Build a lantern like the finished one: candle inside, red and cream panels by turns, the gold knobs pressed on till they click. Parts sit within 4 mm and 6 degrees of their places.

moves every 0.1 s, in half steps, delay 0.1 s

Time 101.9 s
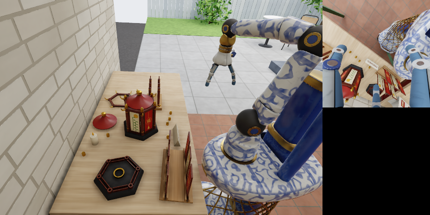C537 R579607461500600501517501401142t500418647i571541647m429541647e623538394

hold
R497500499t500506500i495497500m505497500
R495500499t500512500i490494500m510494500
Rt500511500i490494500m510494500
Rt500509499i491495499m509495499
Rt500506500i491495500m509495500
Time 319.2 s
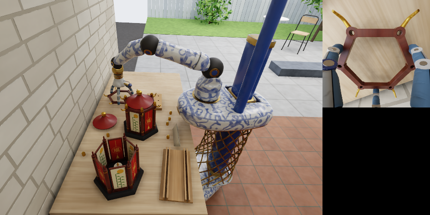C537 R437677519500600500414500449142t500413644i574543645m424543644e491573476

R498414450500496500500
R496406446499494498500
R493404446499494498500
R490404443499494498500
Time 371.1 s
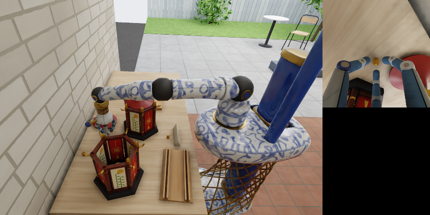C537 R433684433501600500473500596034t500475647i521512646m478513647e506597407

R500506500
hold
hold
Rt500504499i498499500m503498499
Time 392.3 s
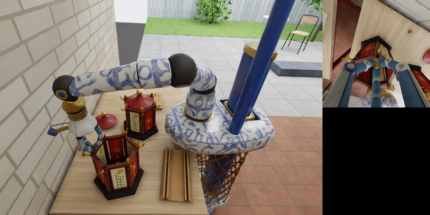C537 R441632363510600500507499600012t500487646i513507646m487507646e516555368

hold
hold
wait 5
R497508502499502498500
R495516503501502497500
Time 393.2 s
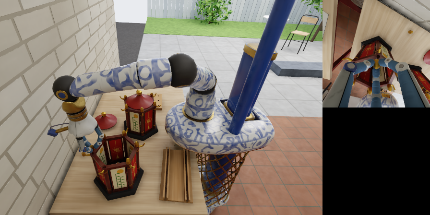C537 R441632363509600500507499600012t500487646i513507646m487507646e516556368

R495518503501502497500
R498516501
R500514500
R500514500
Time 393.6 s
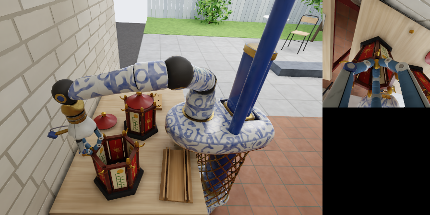C537 R441636364511599500509499600012t500487646i513507646m487507646e514557368

hold
R500502500i491495495m511494494
hold
hold
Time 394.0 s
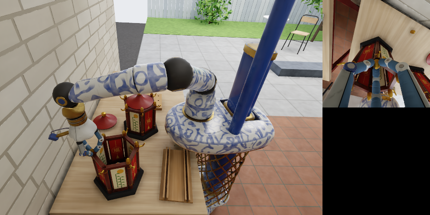C537 R441638364511599500509499600012t500487646i513507646m488507646e514558368

R500500500t500504498i495497498m506497497
Rt500499500i499500500m500499500
Ri501501500m499500500
Rt500499500i501501500m499501500
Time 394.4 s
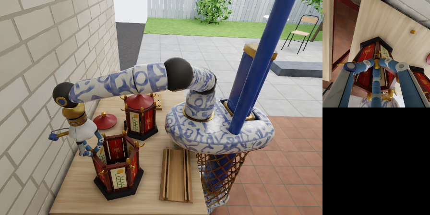C537 R441638364511599500509499600014t500485646i513508646m487507647e514558368

Rt500498500i502501500m498501500
Rt500497500i502501500m498501500
Rt500494500i505503500m495503500
Ri503502500m496502500
Ri503501500m497502500
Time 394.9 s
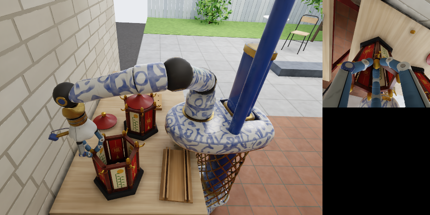C537 R441638364511599500509499600023t500481647i517510646m483510647e514558368

hold
Rt500499500
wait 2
R500490500
R500482500
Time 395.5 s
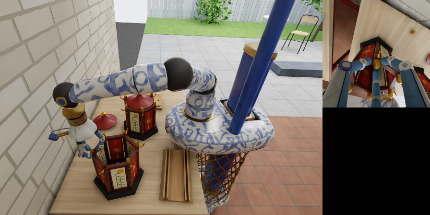C537 R441637364511599500509499600028t500478647i519511646m481511647e514558368

R499472503500496500500
R496466509500494500500
R490462522498486501500e497486511
R482466536497478502500
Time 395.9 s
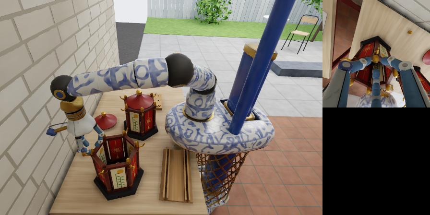C537 R440630366510599500503500600028t500478647i519511646m481511647e514555370

R471480550497472502500
R465496558498466504500
R462514558498462504500
R467532550498462504500
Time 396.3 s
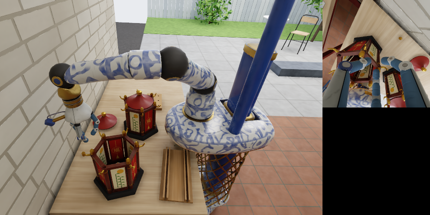C537 R434628376508600500483502598028t500478647i519511646m481511647e510553374

R467544543498462504500
R470548536498462504500
R473550533499462505500e475520508
R475552529499462505500e475522505
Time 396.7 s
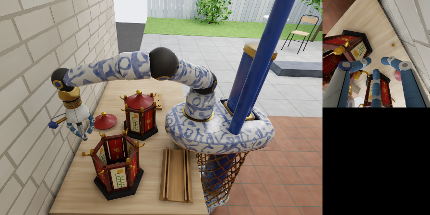C537 R427638384506600499456503590028t500478647i519511646m481511647e503555378

R475556524499460505500
R475556524499460505500
R475556524499462505500
R476556522500462504500
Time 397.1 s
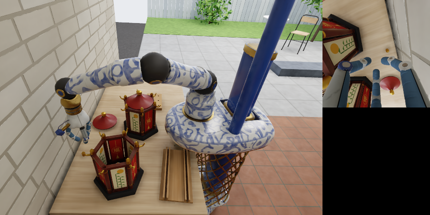C537 R421650390502600499432502573028t500478647i519511646m481511647e498560380

R476560522500462504500
R476562522500462504500
R475564524500462504500e471536515
R474564523500462504500e471540515
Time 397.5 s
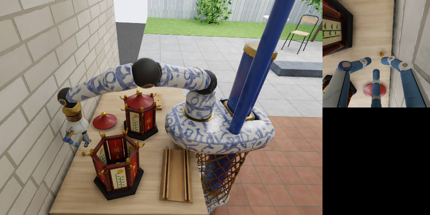C537 R416663394499600499414500551028t500478647i519511646m481511647e491565384

R475562520500464504500e471540517
R476554519500470504500
R483540515500480504500
R491526508499488503500
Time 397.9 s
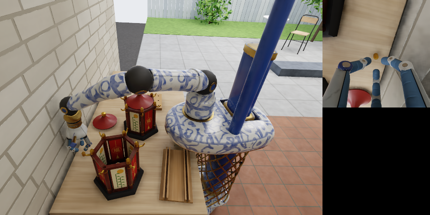C537 R411675399497600499404497529028t500478647i519511646m481511647e485574387

R497512502
hold
hold
R500498500
hold
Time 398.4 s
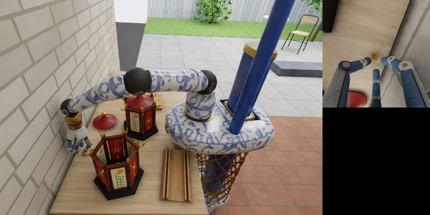C537 R410678399496600499403496526028t500478647i519511646m481511647e484576389

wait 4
R504518500t500502499i498499499m503499499
R508534498t500505498i494497497m507496497
R505540497t500501500i499500500m502499500
R502534499t500503499i496498499m504498498
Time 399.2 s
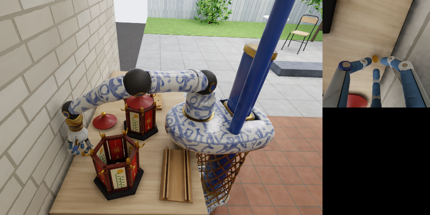C537 R411682399496600499403496526021t500481645i516509645m485509645e483579388

R501520502t500498501i502502502m497502502
hold
hold
hold
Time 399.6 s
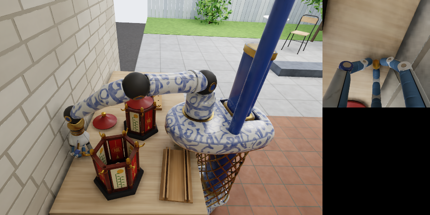C537 R411686399496600499403496526023t500480646i517510646m484510646e482581389

Rt500502500i498498500m503498500
Rt500504500i496497500m505497500
Rt500504500i496497500
Rt500504501i496497500m505497500
Rt500504501i496497500m505497500
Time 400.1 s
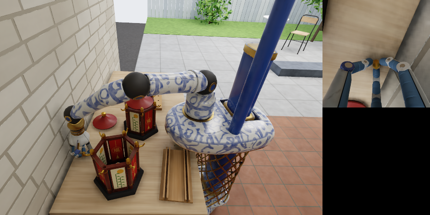C537 R411686399496600498404496526016t500483646i514508647m487508647e482580389

Rt500502500i499500500m501499500
Rt500503498i495498497m505497497
Rt500506496i491495495m509494494
Rt500508495i488493493m512493492
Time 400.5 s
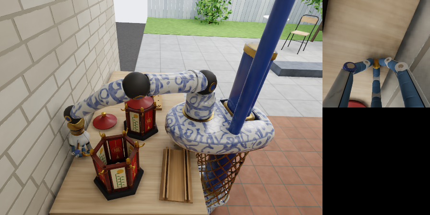C537 R411686399496600498404496526013t500485647i513507647m488507647e482580389

R500490500i489494494m511494494
R500482500
R500474500
R500474500
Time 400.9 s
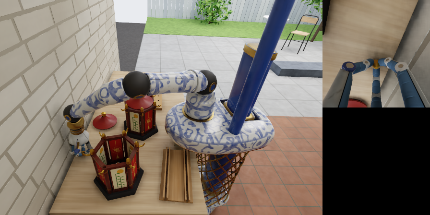C537 R411684399496600498404496526012t500485646i513507646m489506646e483579389

R500482500
R500492500
hold
hold
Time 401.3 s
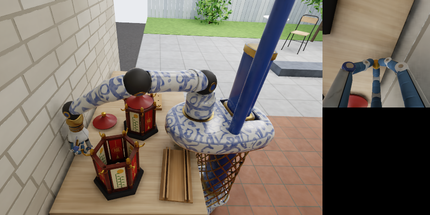C537 R411680399496600498403496526012t500485646i513507646m489507646e483577389

R504488495500502500500
R510474489500506500500
R520448479500512500500e531464474
R529428471500520500500
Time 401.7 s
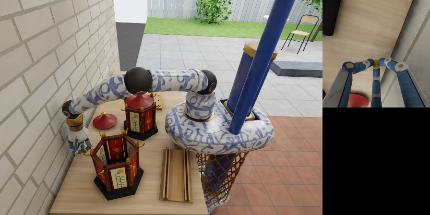C537 R412677397496600499404496529012t500485646i513507646m489507646e487572386

R538414463500526500500
R541408464500528500500
R545406462498530501500
R546406461499532498500
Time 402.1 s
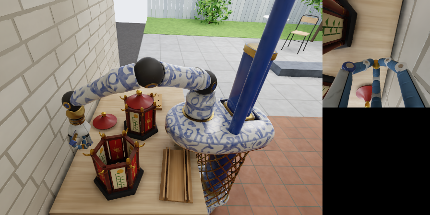C537 R419661391495600499410496543012t500485646i513507646m489507646e495562381

R548408460499532498500e566450477
R552412458500530500500e570454477
R558416453500526500500e572456480
R564424450499522498500
